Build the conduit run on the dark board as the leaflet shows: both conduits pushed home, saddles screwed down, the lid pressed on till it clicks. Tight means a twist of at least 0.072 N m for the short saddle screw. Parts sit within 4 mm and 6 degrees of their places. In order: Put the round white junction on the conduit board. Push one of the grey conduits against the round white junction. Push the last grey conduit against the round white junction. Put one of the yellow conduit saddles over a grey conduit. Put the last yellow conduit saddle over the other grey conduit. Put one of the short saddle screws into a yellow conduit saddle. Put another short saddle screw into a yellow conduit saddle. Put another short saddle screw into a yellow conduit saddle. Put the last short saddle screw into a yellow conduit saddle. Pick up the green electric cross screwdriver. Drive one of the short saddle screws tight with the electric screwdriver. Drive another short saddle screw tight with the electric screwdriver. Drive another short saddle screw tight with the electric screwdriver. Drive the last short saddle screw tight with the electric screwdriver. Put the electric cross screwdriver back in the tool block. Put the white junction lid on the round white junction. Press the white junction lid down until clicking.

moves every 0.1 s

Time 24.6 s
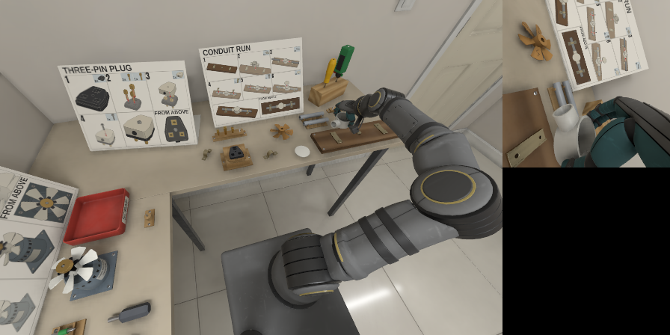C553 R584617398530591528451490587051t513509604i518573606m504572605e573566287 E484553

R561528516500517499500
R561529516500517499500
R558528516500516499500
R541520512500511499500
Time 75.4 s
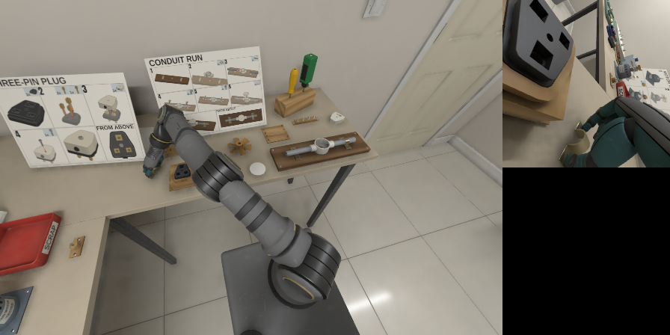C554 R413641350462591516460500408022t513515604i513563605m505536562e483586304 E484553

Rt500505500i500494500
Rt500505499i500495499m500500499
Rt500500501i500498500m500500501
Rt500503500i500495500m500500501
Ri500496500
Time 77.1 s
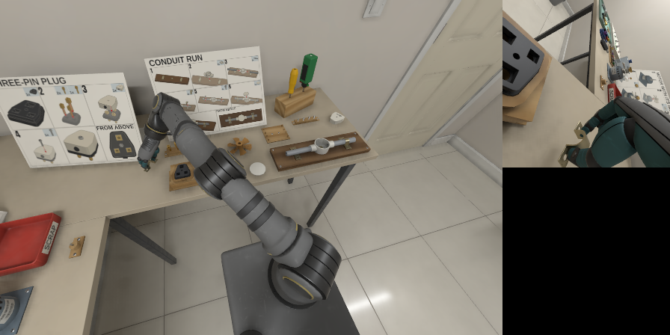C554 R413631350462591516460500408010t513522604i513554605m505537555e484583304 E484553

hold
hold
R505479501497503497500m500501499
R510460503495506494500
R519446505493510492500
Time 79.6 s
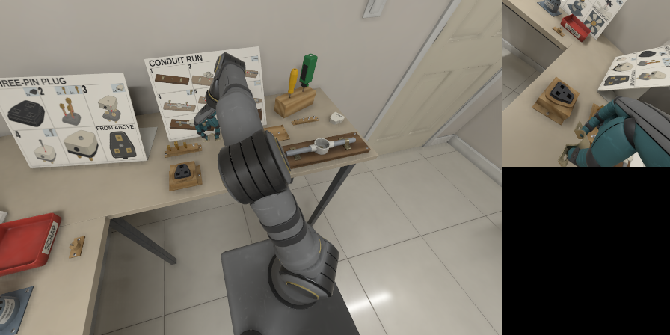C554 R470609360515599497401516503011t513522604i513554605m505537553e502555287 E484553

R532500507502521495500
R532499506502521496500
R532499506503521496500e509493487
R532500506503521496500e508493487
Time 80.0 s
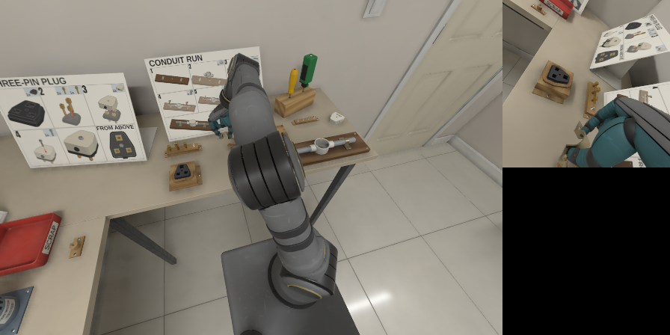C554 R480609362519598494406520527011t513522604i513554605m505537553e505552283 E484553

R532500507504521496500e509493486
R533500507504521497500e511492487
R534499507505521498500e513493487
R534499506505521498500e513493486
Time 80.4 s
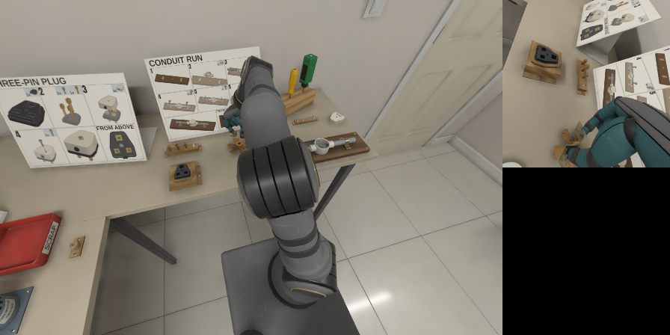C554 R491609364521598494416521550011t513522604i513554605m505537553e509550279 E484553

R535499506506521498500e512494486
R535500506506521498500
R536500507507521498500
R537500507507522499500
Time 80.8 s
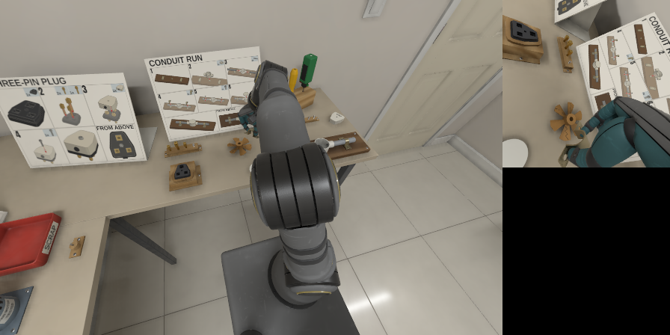C554 R503609365522597495431519570011t513522604i513554605m505537553e512548274 E484553

R538500508507522499500
R539501507507522499500
R540502507508521499500
R540505507508521499500
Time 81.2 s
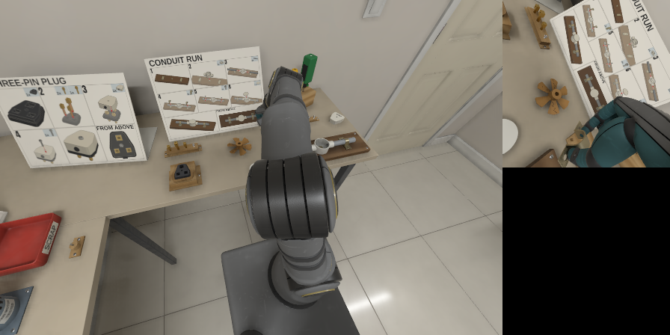C554 R515609368522598498451513586011t513522604i513554605m505537553e510548271 E484553

R540511508509521500500
R537524507509520500500
R532534506509517500500
R521530503506511500500
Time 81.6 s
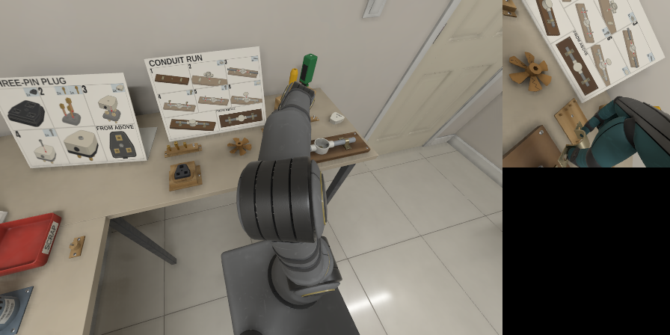C554 R528616370521598503471504596011t513522604i513554605m505537553e509549271 E484553

R511518501
hold
hold
hold
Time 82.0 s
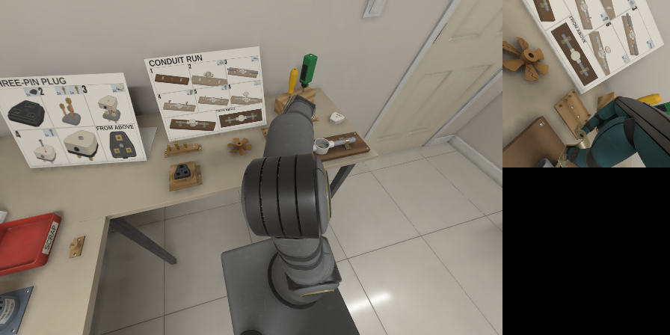C554 R530620370521598504476501597011t513522604i513554605m505537553e510549272 E484553

hold
hold
hold
R500501502
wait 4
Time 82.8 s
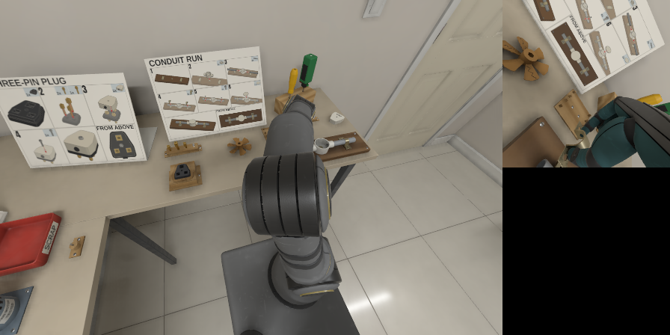C554 R530620370522598504476501597011t513522604i513554605m505537553e510549272 E484553

B498496500
B492486499
B486475499
B484472499
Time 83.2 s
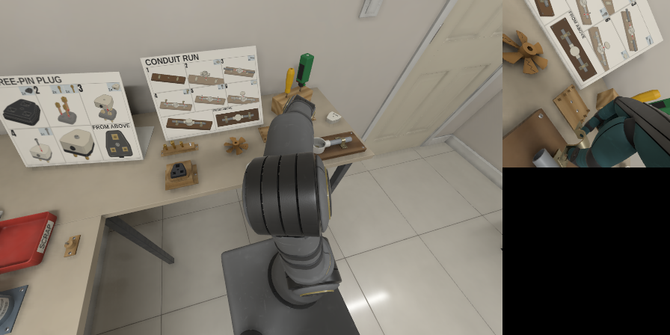C554 R536620374522597504476501597011t513522604i513554605m505537553e516548275 E484553

B488479499
hold
hold
hold
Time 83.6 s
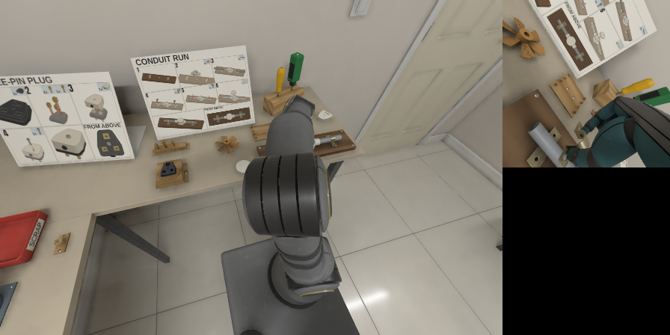C553 R529619374521598505474501597011t513522604i513554605m505537553e510547276 E484553

hold
hold
R500514500
R499525499
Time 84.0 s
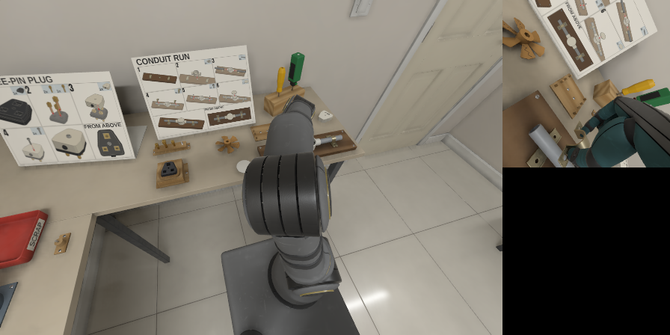C553 R529620374522598505474501597011t513522604i513554605m505537553e511547276 E484553

R500525499
hold
hold
hold
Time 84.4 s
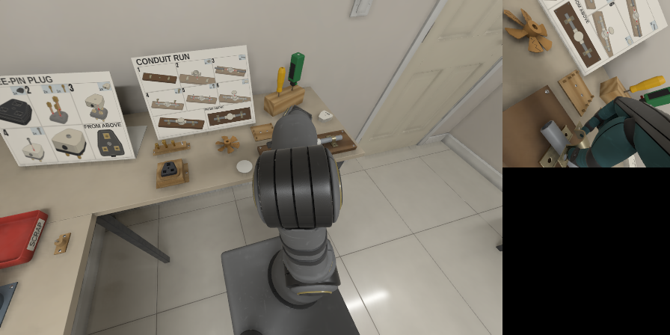C553 R529626374522598505475501597011t513522604i513554605m505537553e513547278 E484553

hold
R500505500500500499500
R500511499
R500515499
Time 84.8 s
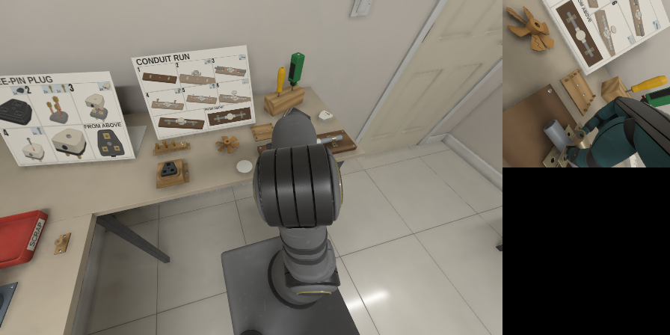C553 R529627373522597505474501597011t513522604i513554605m505537553e513547278 E484553

R500515500t502512497
R500513501
R500510502
R500507501
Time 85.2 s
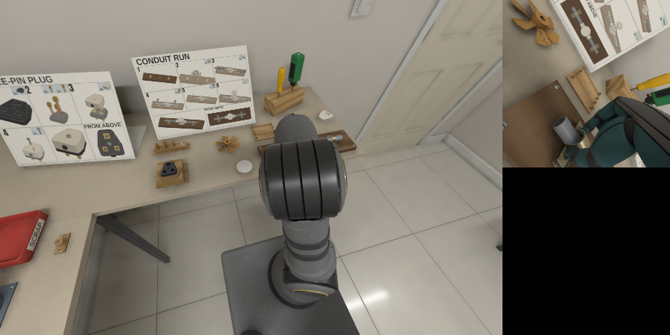C553 R529632374523597505475501597011t514522604i513554605m505537553e515547280 E484553

R500505501
R501503501
R503501501
R503500501
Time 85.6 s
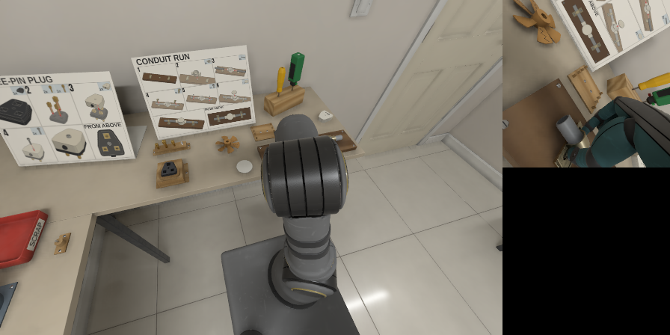C553 R529633374522597505475501597011t514522604i513554605m505537553e515547281 E484553

R503499501
R503500501
R503500501
hold
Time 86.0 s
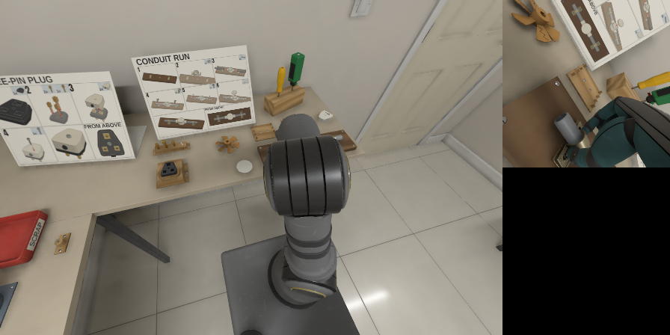C553 R530633374522597505475501597011t514522604i513554605m505537553e516546281 E484553

hold
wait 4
Rt500508498i500494499
Rt500502500i500499500
Rt500499500i500501500
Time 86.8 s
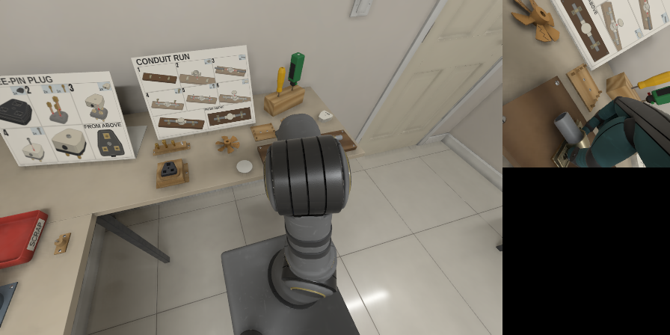C553 R530633374522597505475501597011t514522604i513555605m505537553e516546281 E484553

Rt500498500
Rt500498500i500501500
Rt500497500i500502500
Rt500495500i500505500m500499502
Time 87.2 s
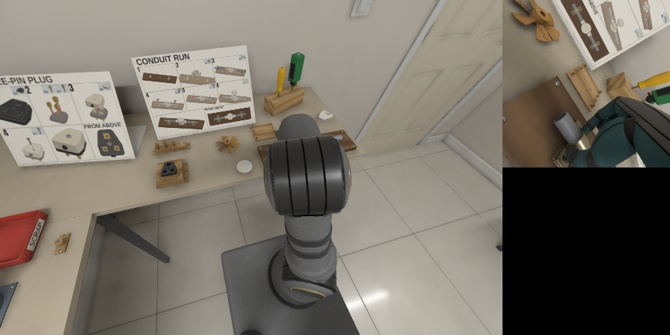C553 R530633374522597505475501597015t513520605i513557605m505537553e516546281 E484553

Rt500496500i500505500m500500505
Ri500504500m500499506
Rm500500506
R500498501m500500504
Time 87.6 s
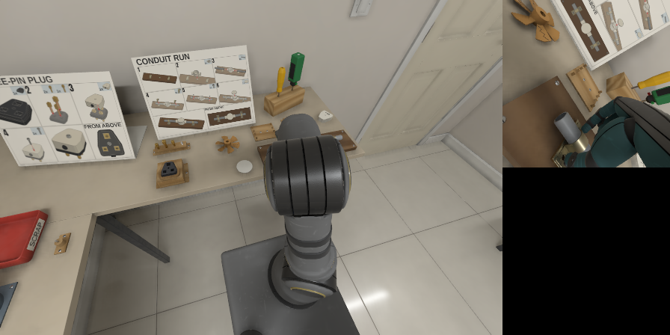C553 R530633374522597505475501597020t513516605i513562605m505537558e516546281 E484553

R499491500m500500503
R497483500
R494470499
R492465499
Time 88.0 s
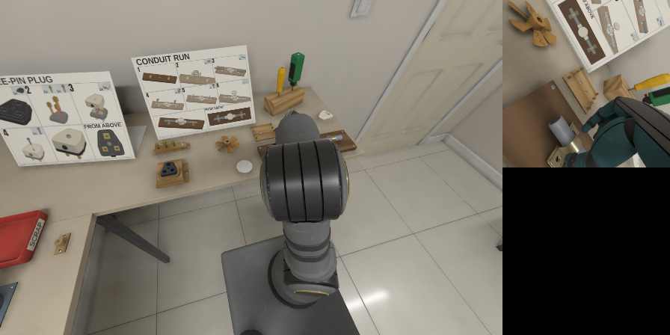C553 R529629374522597505475501597021t513516605i513562605m505536562e515546279 E484553

R493472499
hold
R500495500500501500500
hold
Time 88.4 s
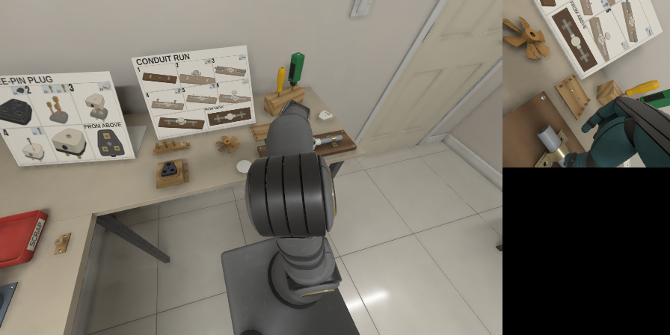C553 R528622373522597505475501597021t513516605i513562605m505536562e511547275 E484553

hold
Rt499500500
Rt499499500i500503500m500500501
Rt499492501i501510501m499500512
Rt500483501i504519501m499513531
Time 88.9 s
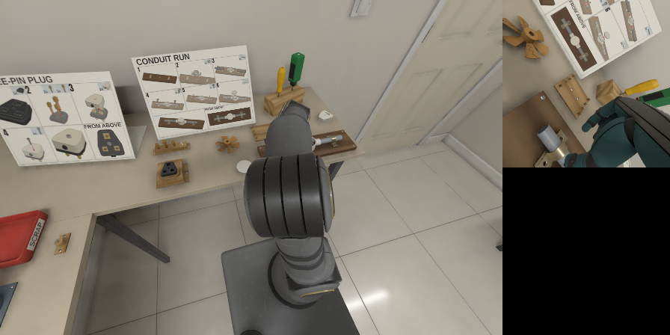C553 R528622373522597505475501597024t512514605i513566606m505536565e511547275 E484553

Rt500477499i505519500m499540540
Rt501481498i503516498m500551530
Ri504509498m501537512
Rm501521501
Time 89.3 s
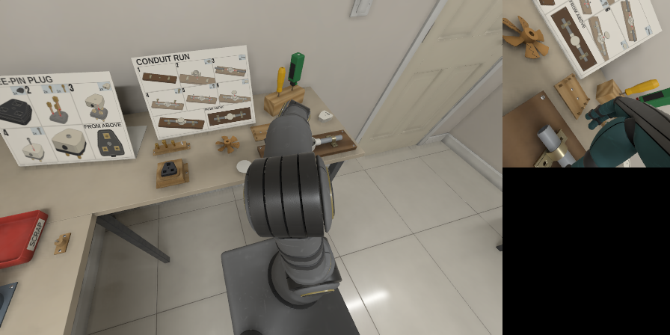C553 R528622373523597505475501597076t513493604i517586605m504577606e511547275 E484553

hold
Rt500499500
hold
hold
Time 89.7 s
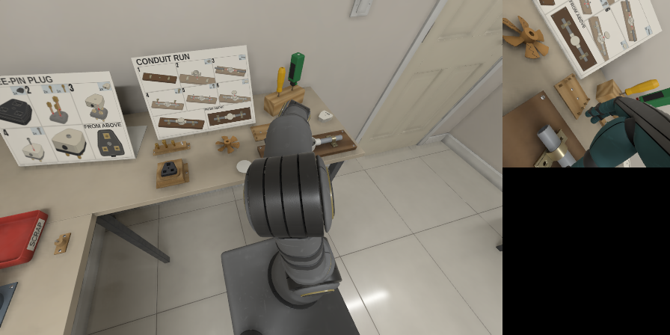C553 R528622373523597505475501597080t513489603i520589604m505589605e511547275 E484553

R506500510507503502500t500502501i500497501m500498500
R512501521513506503500t500504501i500496501
R517502529518509505500t500513503i500492502m500494501
R518503530519510505500t499504501i500495500m500496500
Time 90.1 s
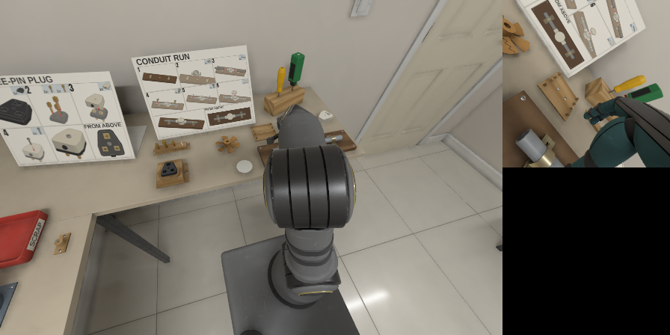C553 R531622380520597516482487598075t513497605i520583606m505585606e516546277 E484553

R515503525515509504500t500505500i500496500m500496500
R511501519511507503500t500501499i500498499m500497499
R508498514508505502500t500501500i500501500m501500500
R507498512507504502500t500507501i500495501m500495500
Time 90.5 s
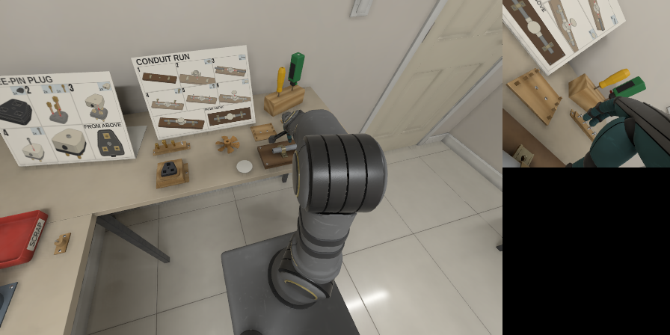C553 R535623386518595527491474596070t513499605i520581605m505583605e524545281 E484553

R507498511507504502500t499500500i500499500m500498500
R509499515508504503500t500502500i500497500m500495500
R512499521510506504500t500500499i500498499e512503516
R515500528510507506500i500497500m500495500
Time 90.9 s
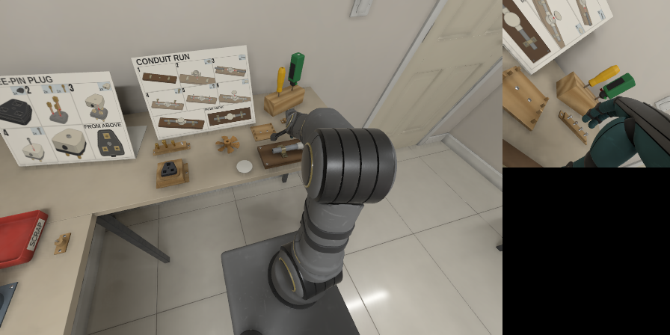C553 R538622392517592535497465594063t513502605i520576605m505578605e528546285 E484553

R516502531509509507500t500502500i500496500m500495500
R517502533507509507500t500503500i500495500m500495500
R518502533505509507500t500504500m500495500
R519502533502509507500t500508500i500496500m500495500
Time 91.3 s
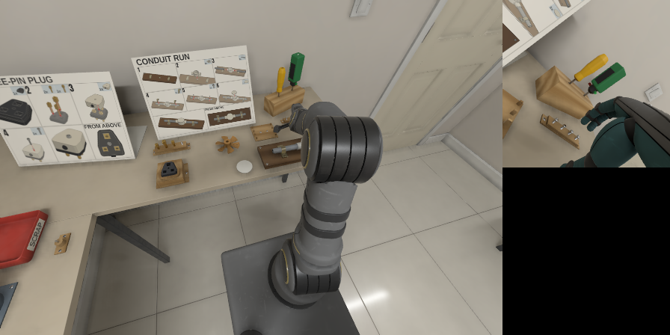C553 R544623403514591540510459591054t513505605i520571605m505571605e530548293 E484553

R519502533499509507500t500503500i500495500m500495500
R519502533496510507500t500506500m500495500
R518502533494509507500t500503500i500495500m500495500
R517501532492509507500t500508500i500495500m500495500
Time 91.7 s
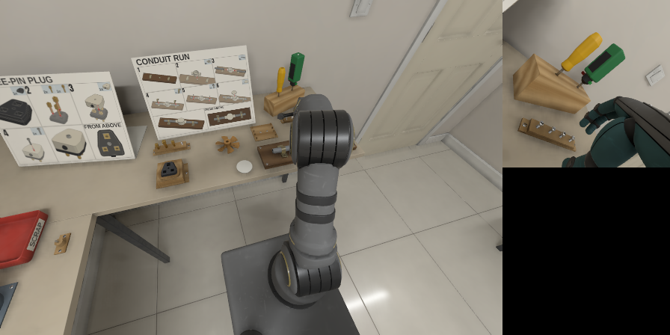C553 R550624413510594534523465591042t513511605i520566605m505565605e527553303 E484553

R517500531490509507500t500509500i500495500m500495500
R516500530487509506500i500495500m500495500
R515501529485508506500i500495500m500495500
R514503528483508506500t500505500i500495500m500494500
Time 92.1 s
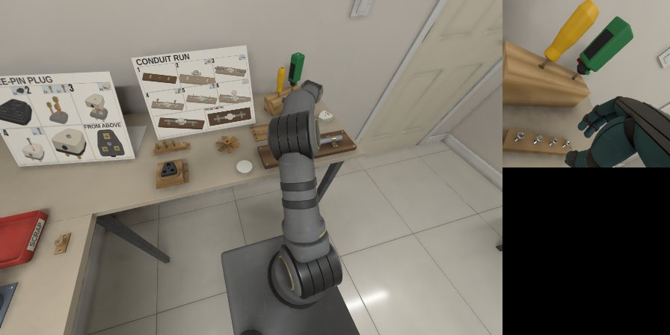C553 R555625423505598519534481592028t513519605i520560606m505559606e521564316 E484553

R514504526482508506500t500505500i500495500m500494500
R511505521484506505500t500505500i500494500m500495500
R507503512490504503500t500505499i500497499m500498499
R503501505t501513496i500494498m500494497
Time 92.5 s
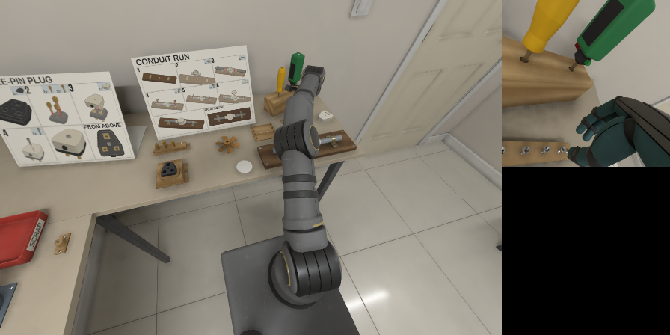C553 R556629427501600502541498591018t513524605i520554605m505554605e524582326 E484553

Rt500503499i500498499m500498499
Rt500507498i500496499m500496499
Rt501510497i499495499m500495499
Rt501511496i499495499m500495498
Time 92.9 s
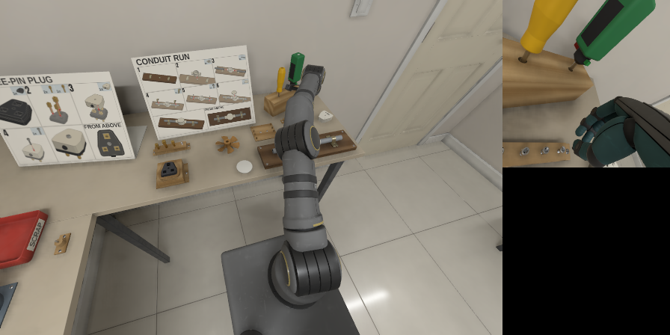C553 R558626429500600502541498591000t514536601i519548603m505548603e527580328 E484553

Rt499492503i501503502m500504502
Rt499488504
Rt499489503
R500499499i500502500
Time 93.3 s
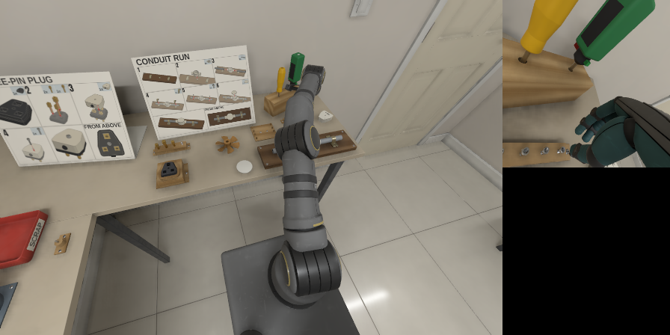C553 R558626429500600502541498591012t513527604i520552606m505552605e527580328 E484553

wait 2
R500500500
hold
R500501500
R500510500
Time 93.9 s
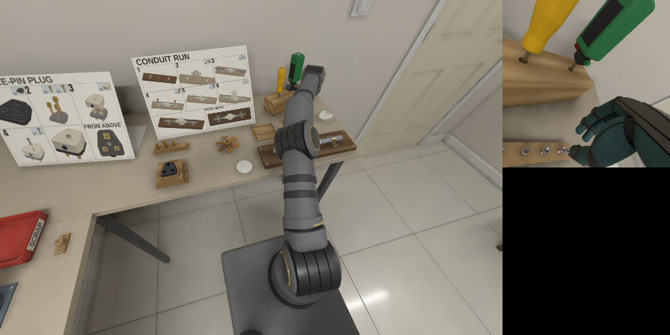C553 R558626429501600502541498591014t513526604i520553605m505553605e527580328 E484553

R501520500
R500526500
R500525500
R500519500
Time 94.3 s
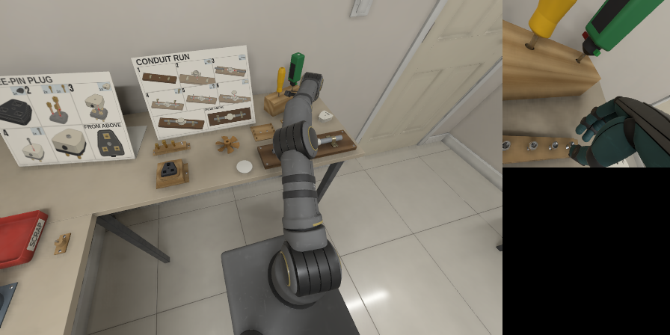C553 R558632429501600502541498591014t513526604i520553605m505553605e526581328 E484553

R500513500
R500507500
hold
hold
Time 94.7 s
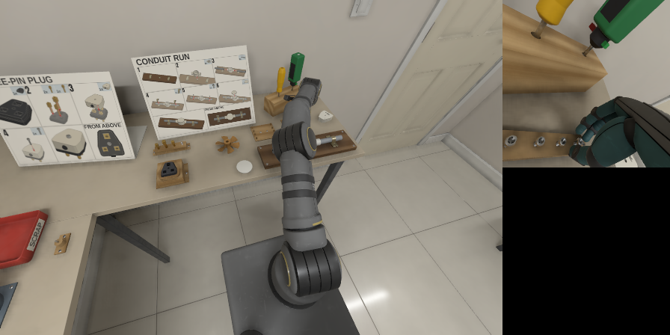C553 R558637429501600502541498591014t513526604i520553605m505553605e526582329 E484553

hold
Rt500501500i500498500m500498500
Rt500504500i500495500m500495500
Rm500495500
Rt500504500i500495500m500496500
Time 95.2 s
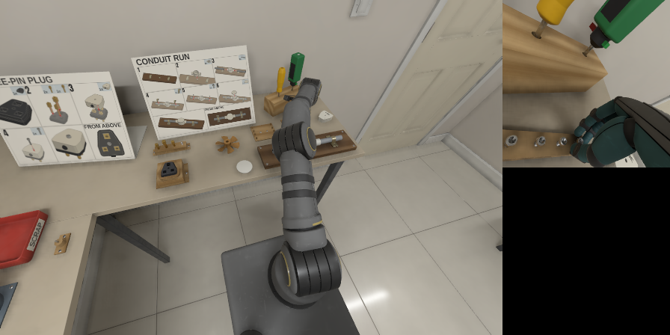C553 R558637429501600502541498591007t513529604i520549605m505549605e526582329 E484553

Rt499500500i500499500m500499500
Rt499500500i500499500m500499500
hold
R500498500t500501500
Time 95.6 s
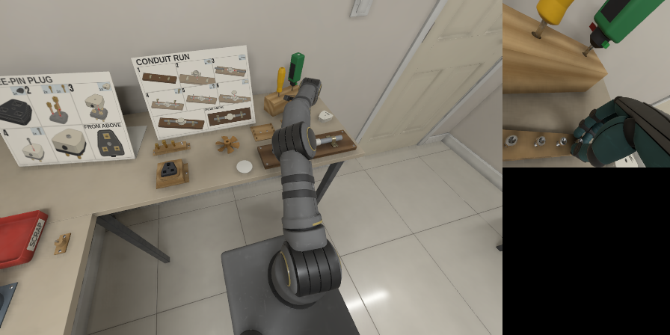C553 R558637429501600502541498591006t512529604i520547605m505548606e526582329 E484553

R500495500
R500490500
R501486500i500499500m500499500
R501481500
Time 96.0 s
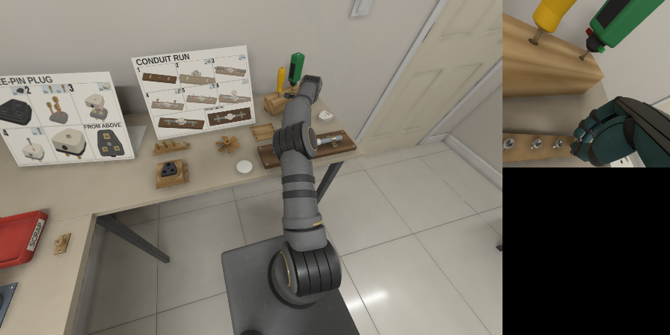C553 R558634429500600502541498591005t513530604i520547605m505548606e526581328 E484553

R501477500t500501500m500499499
R500481500m500498499
R500488500
Rm500499500
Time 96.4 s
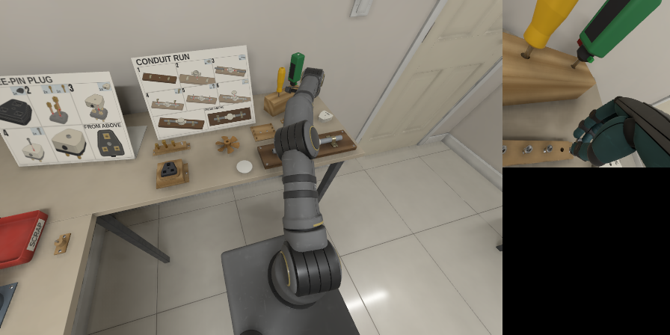C553 R558628429501600502541498591004t513530605i520547605m505546605e527580328 E484553

Rt500502500
hold
hold
R490490484493504500500
